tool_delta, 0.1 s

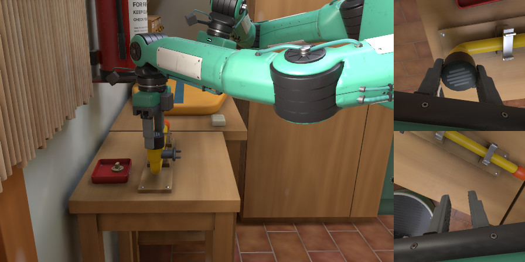R 21 200 981, -28 96 -4, -60 -14 79, 26. L -98 306 802, 0 100 0, 31 0 95, 46. Base. Camera 428, 0 33 94, 100 -1 0

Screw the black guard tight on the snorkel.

R500500500 L500500500500501555490 B500500500
